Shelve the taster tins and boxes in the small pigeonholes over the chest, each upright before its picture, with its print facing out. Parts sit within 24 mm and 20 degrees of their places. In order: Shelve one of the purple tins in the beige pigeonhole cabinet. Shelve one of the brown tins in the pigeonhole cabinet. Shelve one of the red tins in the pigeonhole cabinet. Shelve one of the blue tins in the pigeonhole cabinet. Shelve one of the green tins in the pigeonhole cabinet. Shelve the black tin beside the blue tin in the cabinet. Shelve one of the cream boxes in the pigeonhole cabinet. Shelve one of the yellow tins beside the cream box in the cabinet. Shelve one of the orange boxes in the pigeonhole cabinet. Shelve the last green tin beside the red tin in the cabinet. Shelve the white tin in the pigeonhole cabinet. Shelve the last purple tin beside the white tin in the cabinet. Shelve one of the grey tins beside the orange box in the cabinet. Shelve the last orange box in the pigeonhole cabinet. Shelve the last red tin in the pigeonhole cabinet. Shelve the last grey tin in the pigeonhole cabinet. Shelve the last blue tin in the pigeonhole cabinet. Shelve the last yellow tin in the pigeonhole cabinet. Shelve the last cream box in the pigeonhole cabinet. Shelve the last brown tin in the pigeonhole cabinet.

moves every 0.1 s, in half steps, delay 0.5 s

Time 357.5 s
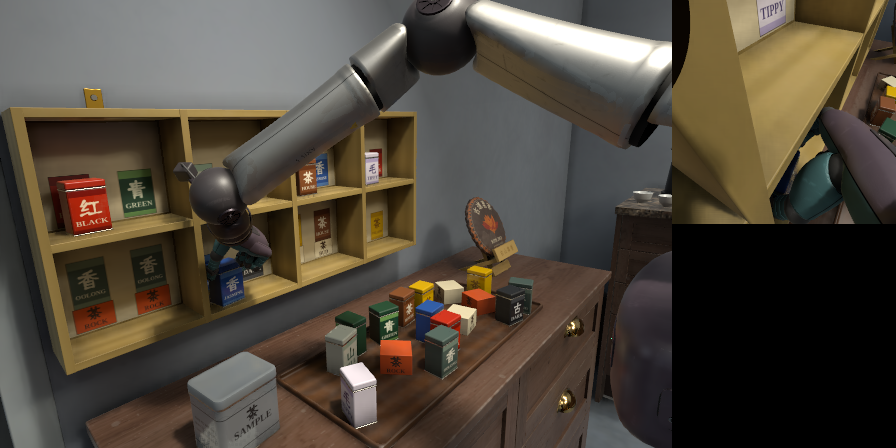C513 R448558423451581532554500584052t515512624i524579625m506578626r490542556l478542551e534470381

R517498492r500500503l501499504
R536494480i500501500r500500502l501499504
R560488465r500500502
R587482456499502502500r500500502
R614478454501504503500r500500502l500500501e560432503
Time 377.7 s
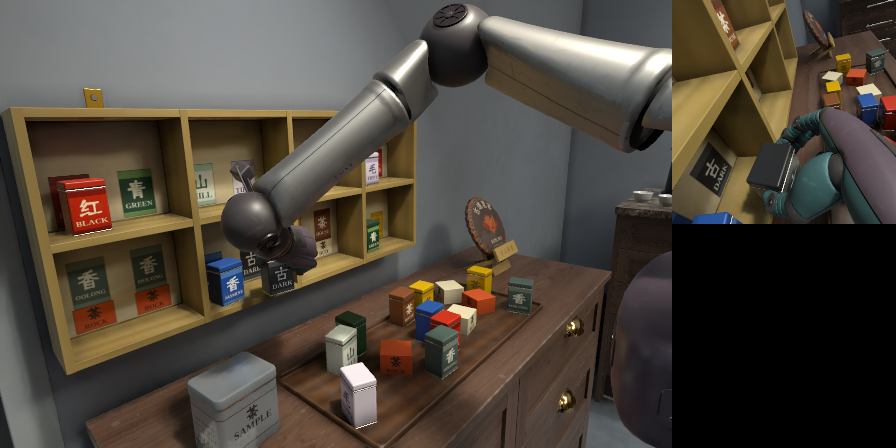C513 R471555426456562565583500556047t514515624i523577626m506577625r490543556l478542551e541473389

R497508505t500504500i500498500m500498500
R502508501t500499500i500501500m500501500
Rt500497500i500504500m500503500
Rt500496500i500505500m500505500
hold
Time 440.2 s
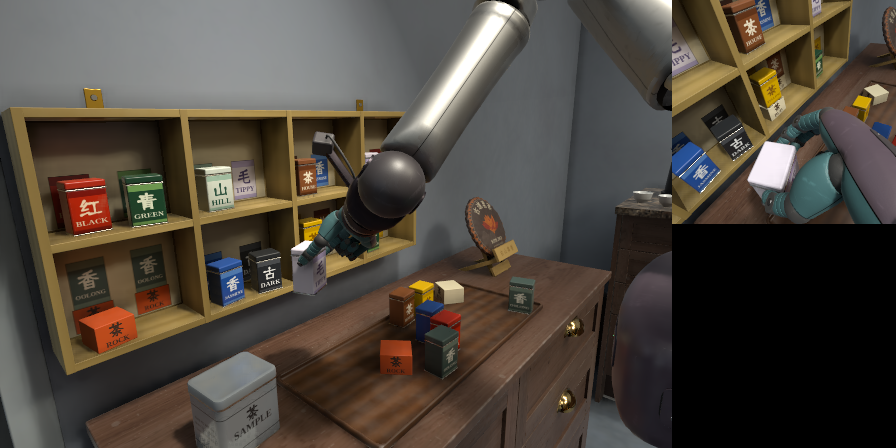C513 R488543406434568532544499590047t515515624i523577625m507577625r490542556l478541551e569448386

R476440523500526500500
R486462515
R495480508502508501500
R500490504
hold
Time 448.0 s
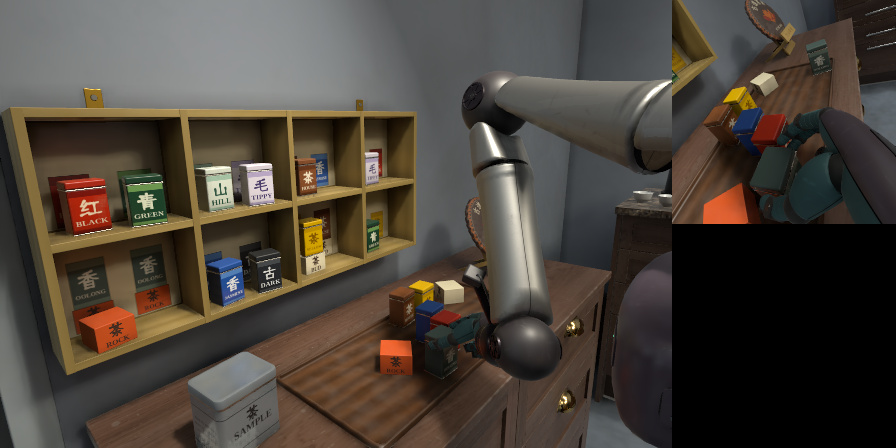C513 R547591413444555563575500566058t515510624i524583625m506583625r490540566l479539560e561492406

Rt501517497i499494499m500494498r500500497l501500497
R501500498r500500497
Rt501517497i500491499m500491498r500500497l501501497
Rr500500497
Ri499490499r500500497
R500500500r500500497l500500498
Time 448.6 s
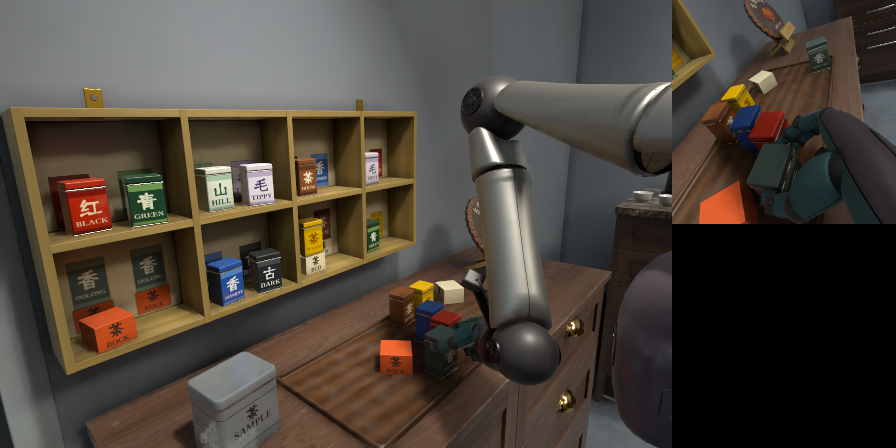C513 R547592413444555563575500566048t515515625i524578626m506578625r490540565l479539558e561493406

hold
Rm499491498r500501497l500500498
hold
R501494498
R501482498r499501499l500501499
R501460498
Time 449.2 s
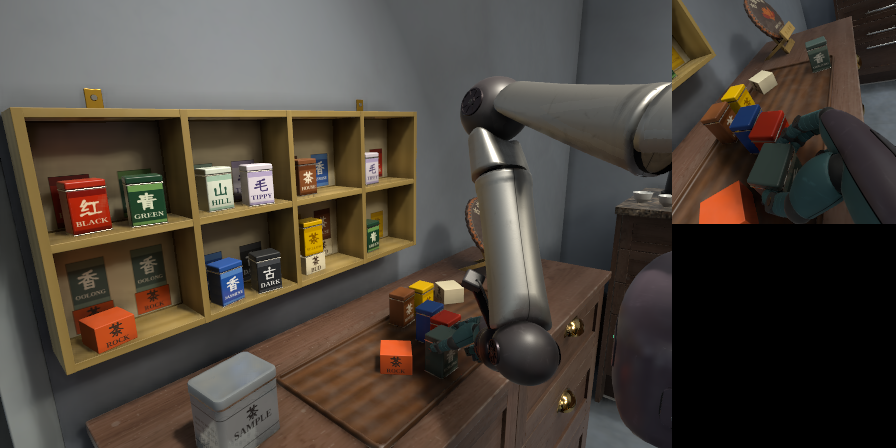C513 R547592413444555563575500566047t515516624i524578625m507578625r490540559l479540554e561493406

R501432498
R499406497r500501499l500501499
R498386496
R488390490
R475412479
R454438464e488450471
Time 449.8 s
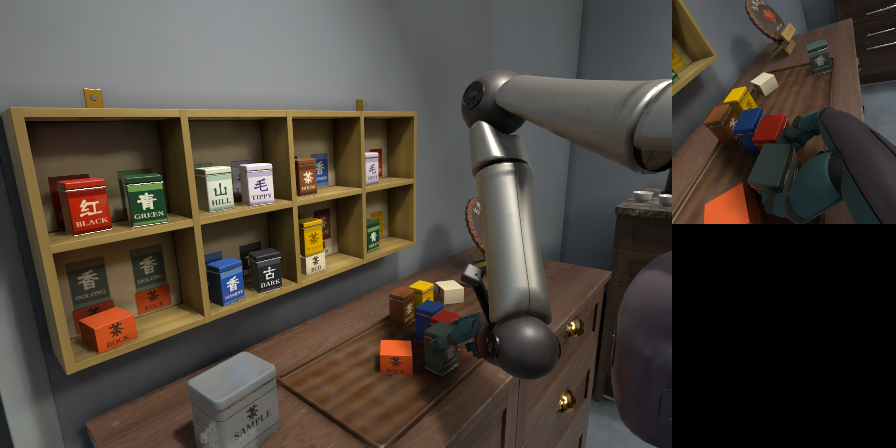C513 R546589413444555562575500566047t515516624i523577625m506578625r490542557l478541552e561491406

R428456450502498501500e463480476
R400464434
R376466424502496501500
R356464418500496500500
R344462418500496500500e405492440
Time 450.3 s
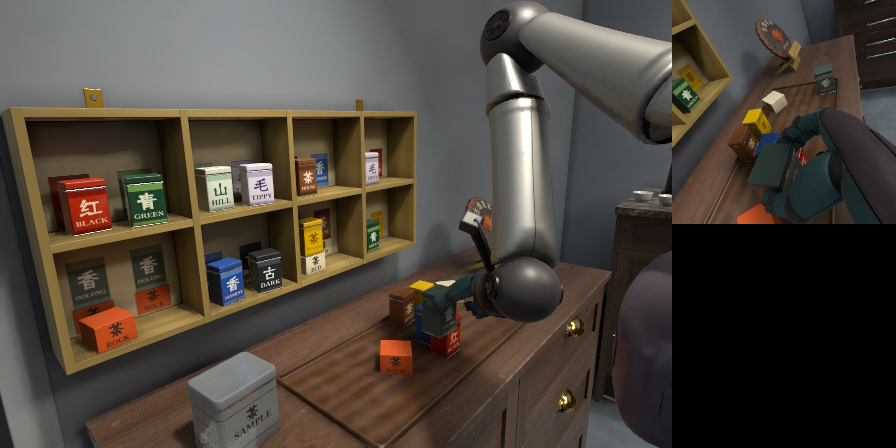C513 R544570411444555562575500566047t515516624i523577625m506578625r490542556l478542551e566470400

R336462422500496500500e403482425
R333462427
R330462435499496502500
R329462441499496502500
R327462447499494502500
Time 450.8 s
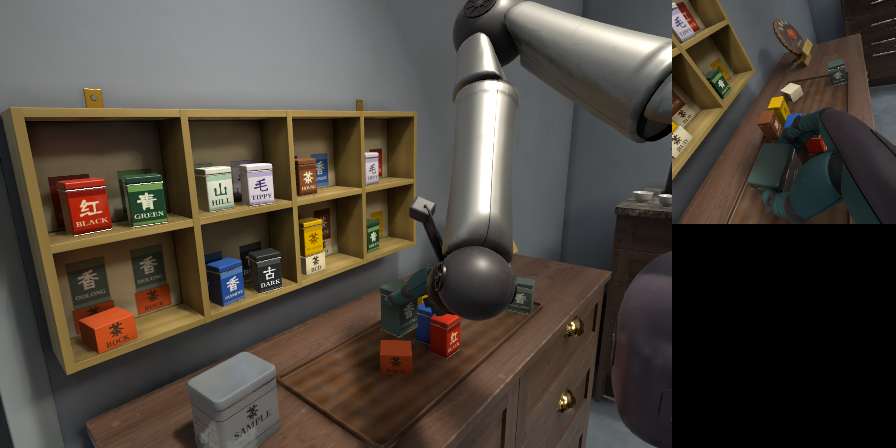C513 R522563398443554562574500568047t515516624i523577625m506578625r490542556l478542551e554467394

R327462452
R324462457
R324464464500496500500e433538441
R325466470500496500500e434546439
R329466475
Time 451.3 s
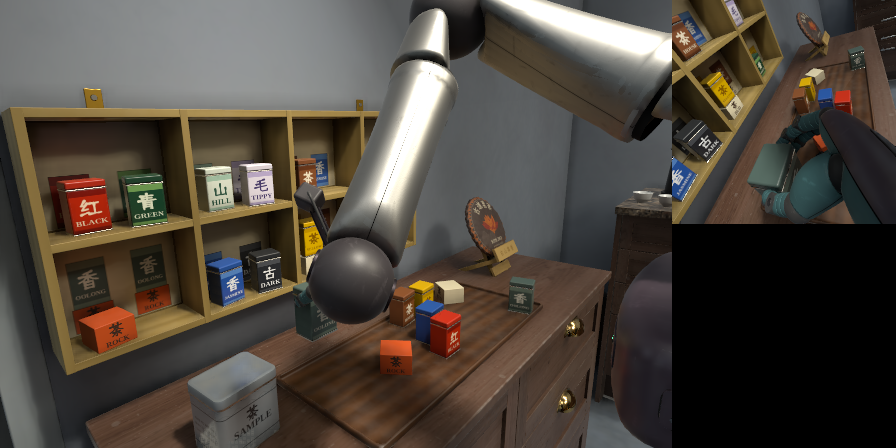C513 R488556385442555561572500569047t515516624i523577625m506578625r490542556l478542551e537466380

R340468479501496503500
R361472483501496503500
R392478491
R425484495502496501500
R455488500
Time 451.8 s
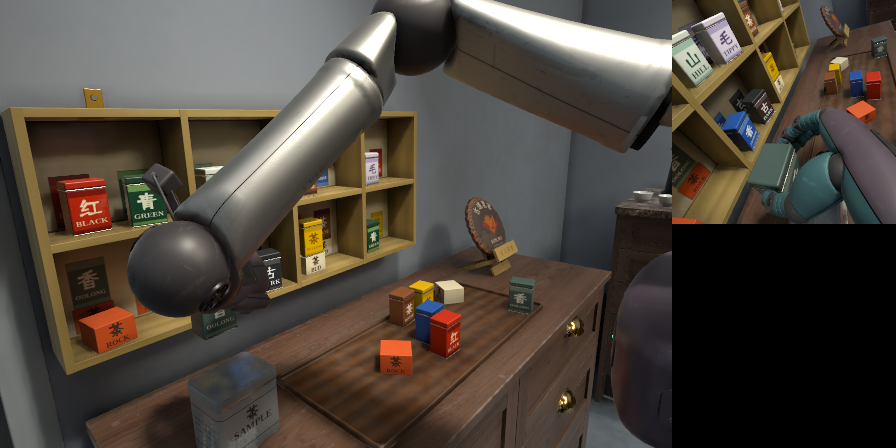C513 R453549377441555559571500571047t515516624i523577625m506578625r490542556l478542551e524471368

hold
hold
hold
hold
hold
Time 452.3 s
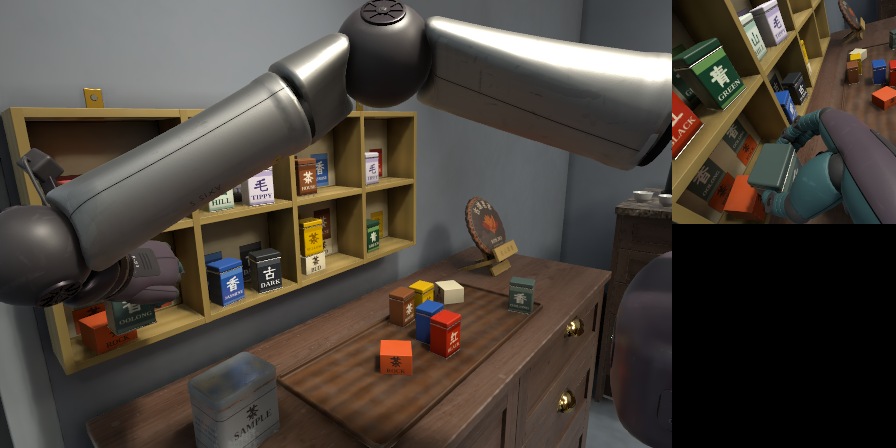C513 R428545374440555558570500572047t515516624i523577625m506578625r490542556l478542551e514480356

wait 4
R497498508
R488500516
R471502534
R456506548
R445506557
R443506561
R449506555
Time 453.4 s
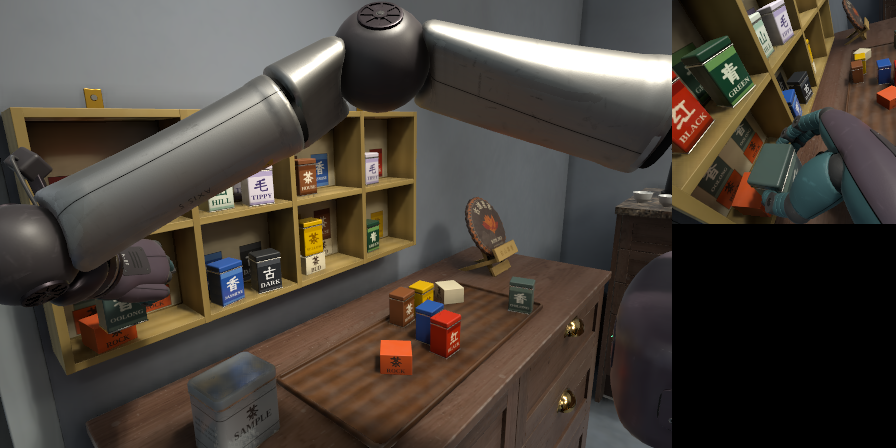C513 R426544374439554558569500572047t515516624i523577625m506578625r490542556l478542551e513482355

R458506547
R472506529
R487508518t500512499i500493499m500494499r500501500
R497508505t500504500i500498500m500498500r500501500
R502508501t500499500i500501500m500501500r500499500
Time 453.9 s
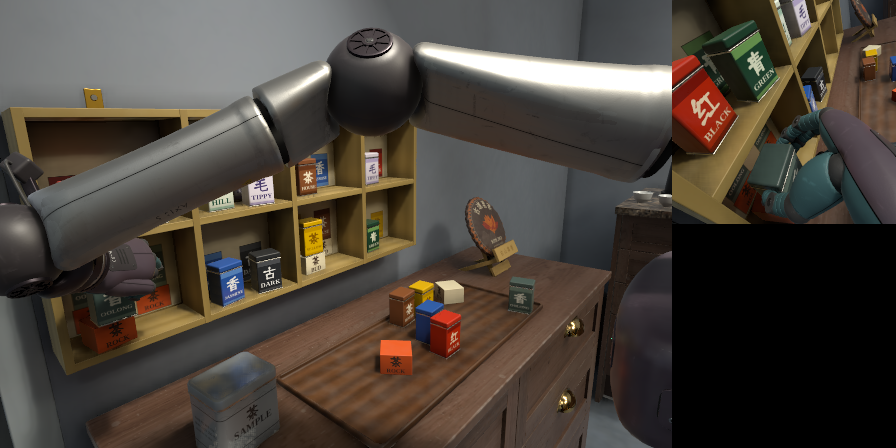C513 R417546383440555558569500572047t515516624i523577625m506578625r490542556l478542551e510489353

Rt501497500i500504500m500503500r500499500
Rt501496500i500505500m500505500
hold
Rt500498500r500499502l500499502
Rr500499503l500499503
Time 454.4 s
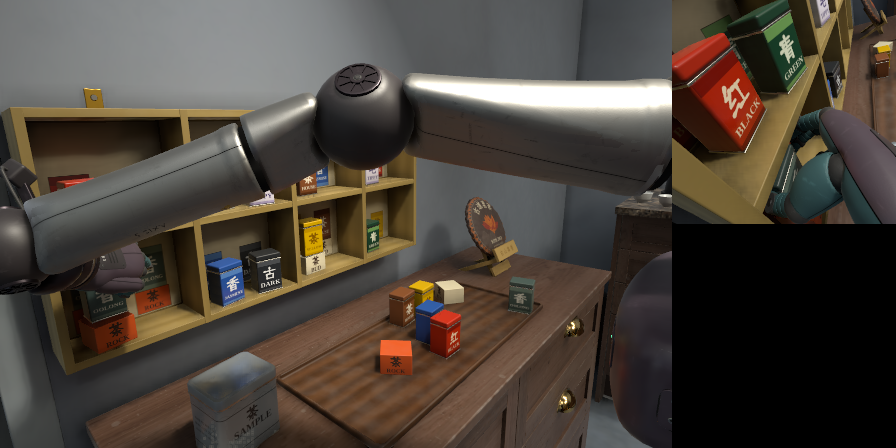C513 R411547389440555558569500572048t515515624i524577625m506578625r490543556l478542551e508496350

Rr500499508l501498506
R508498495
R515496488l500500503
R530494474r500500502l500500502
R551488457r500500502l500500502
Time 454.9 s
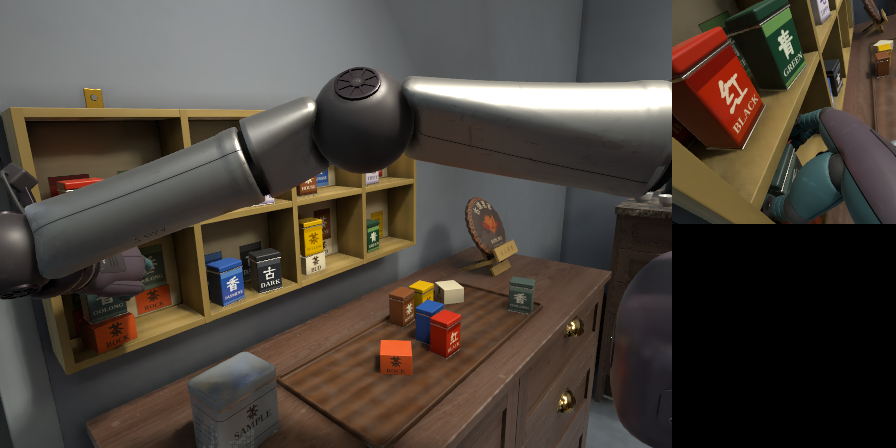C513 R411548389439554558569500572057t515511624i524582626m506583626r490542556l478542551e508496349

R571488448500502500500l501499502
R586492455498504499500
R598506472497508498500t500494500i500507500m500506500
R610518494497512498500
R628532510495518497500i500505500
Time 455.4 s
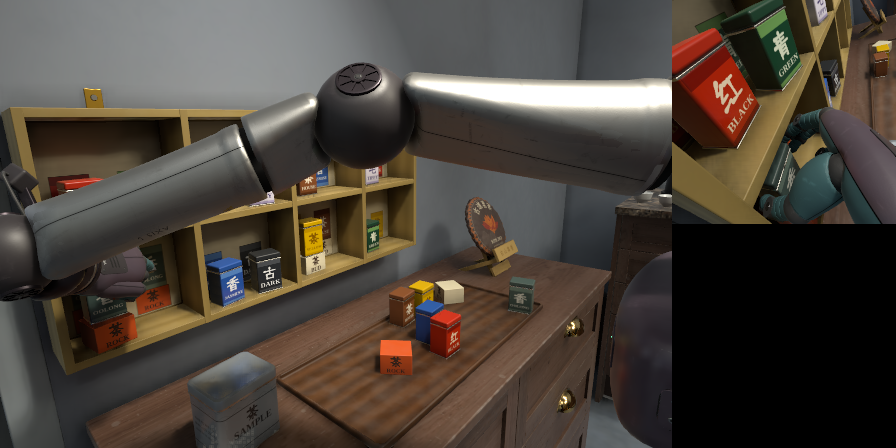C513 R413548387439554558569500572058t515510624i524583626m506583626r490540564l478540557e508495350

R647542522496524495500
R662550529494528494500
R670554534494532494500
R672556538492536495500e541480555
R673556541492540495500e540484549
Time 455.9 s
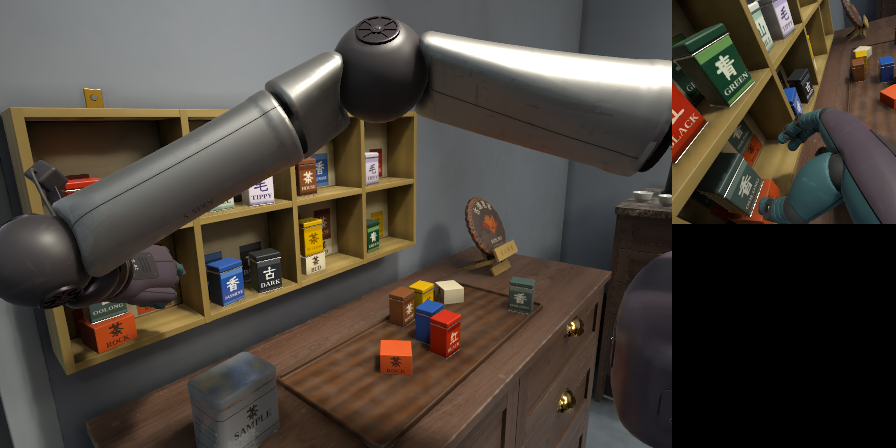C513 R428548380441555559571500570066t515506624i524588626m506587626r490540566l479539559e513483358

R671556544492544495500e535476534
R671558547492548495500e535488539
R669556550492552497500
R667558554492556497500
R662558555492558497500
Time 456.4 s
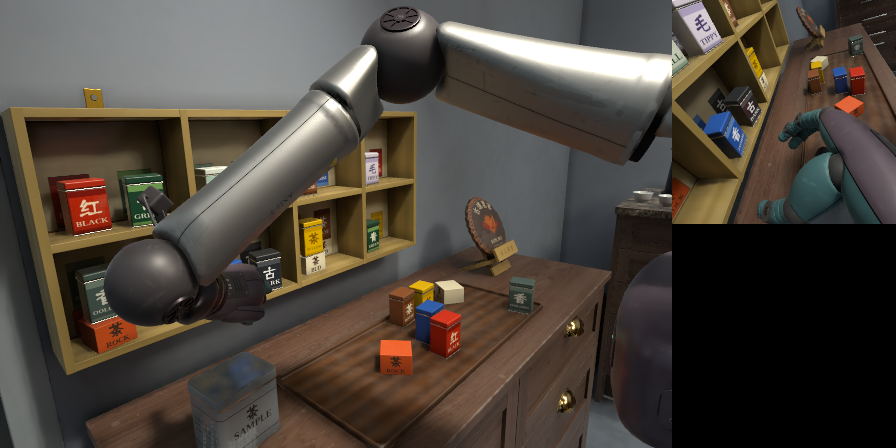C513 R459558386454559566582500557069t515505624i524589626m506589626r490540566l479539559e521479370

R650554555492558497500
R632548550491554499500
R610542544493548500500
R584546539493538500500
R559558537496526500500e524546537
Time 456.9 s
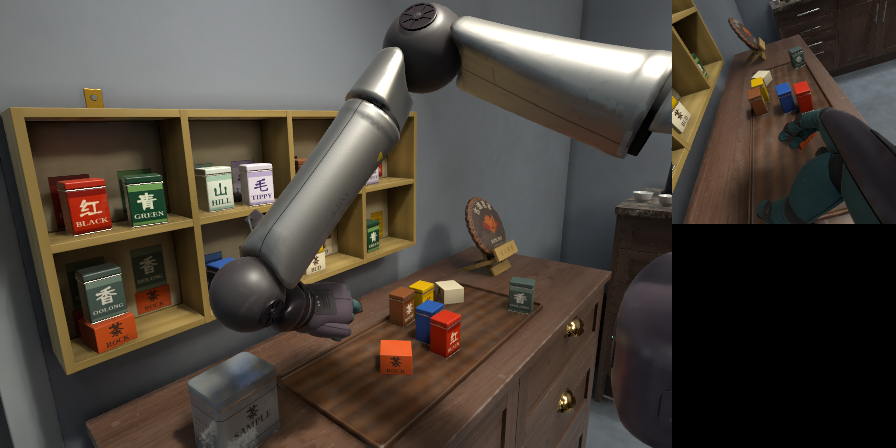C513 R493570395478564574596501528069t515505624i524589626m506589626r490540566l479539559e529476379

R537562531497516501500
R521556523
R510538514
R506522506
R502508504500500500500
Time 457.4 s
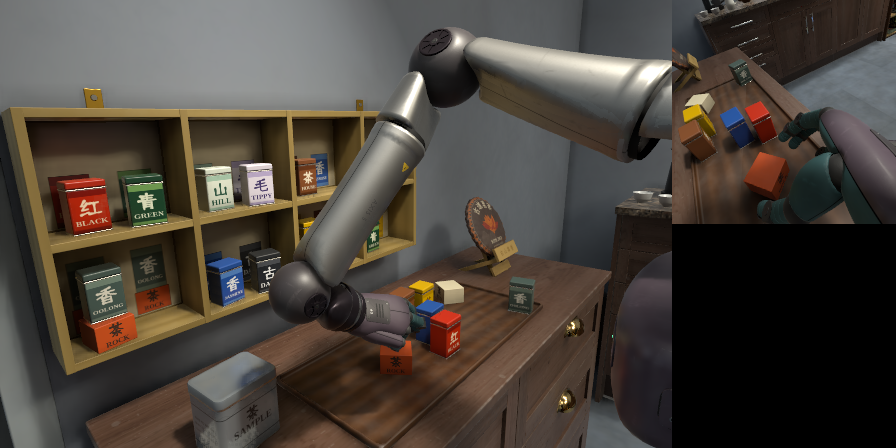C513 R519580405504568574600500494069t515505624i524589626m506589626r490540566l479539559e539480390

R502502501
hold
hold
R502504504
R504512509
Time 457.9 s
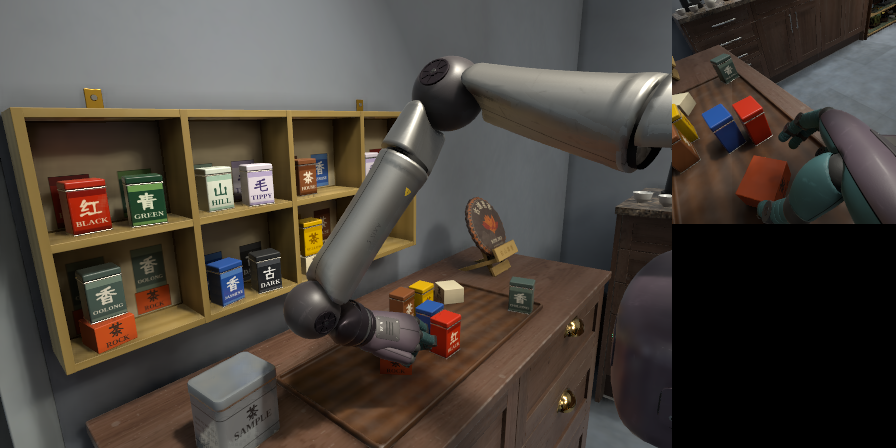C513 R523589409510568572599500487069t515505624i524589626m506589626r490540566l479539559e540488394

R504526517
R504536519
R504542519
R504544517t500505500i500495500m500494500
R504538509i500490500m500490500
R503530507t500505500m500495500
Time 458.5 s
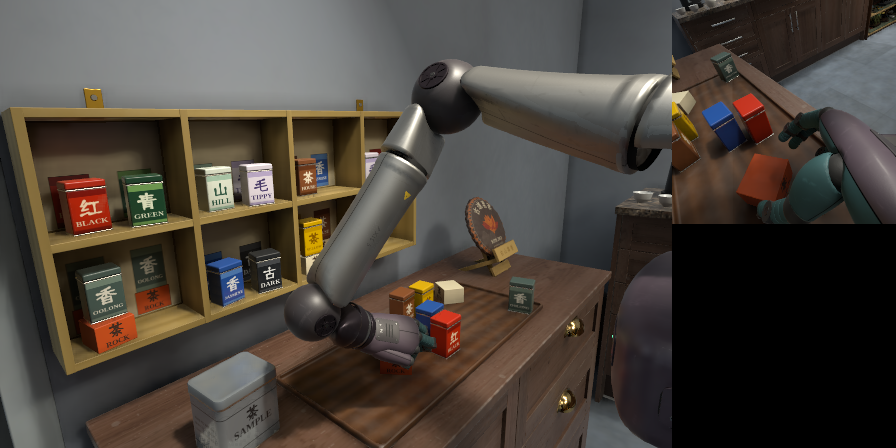C513 R523591410510568572599500487069t515505624i524589626m506589626r490540566l479539559e540488394

R502518504t500505500i500496500m500495500
Ri500498500
R503504499t500502500
Rt500506500i500496499m500497499r500500498l500500499
Rt500511499i499494499m500495498r500500497l500500497
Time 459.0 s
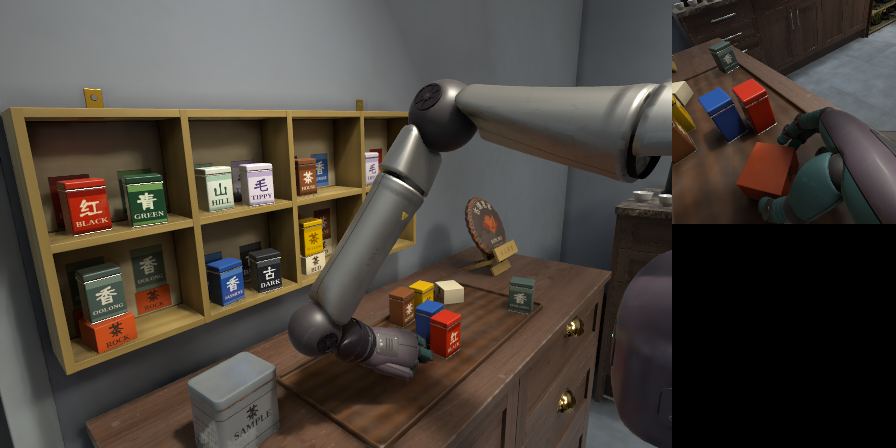C513 R524599414510568572599500486059t515508624i524582626m506582626r490540566l479539559e539495394

Rl501500497
R503494499t500512499i499493500m500494499r500500497
R503484499r500500497l501501498
R499468497t499512499l500500498
R493450496500498500500t500512499i500493499r500500497l500500498
R481440488500496500500l500500498
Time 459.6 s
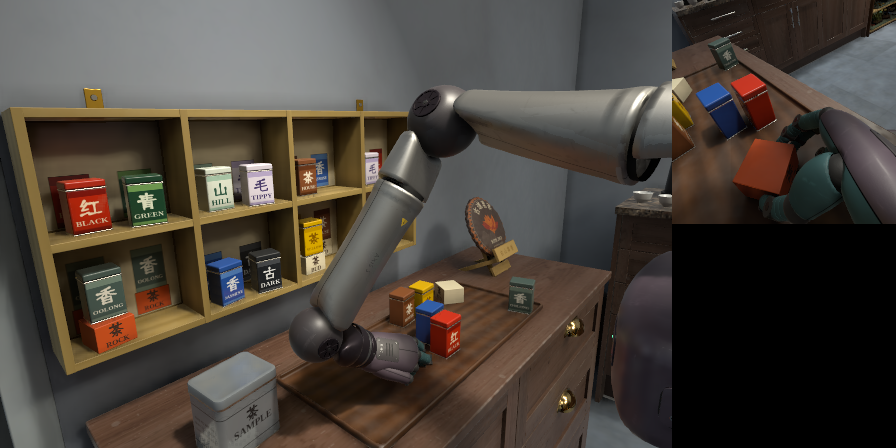C513 R524601414510568572599500487054t516510624i524579625m506580625r490540564l479539558e539497394

R465440478500494500500r500501497l500501498
R441442465500490500500
R418440453500486500500
R395434445502480501500r499501498l500501499e457478456
R378430439502474501500
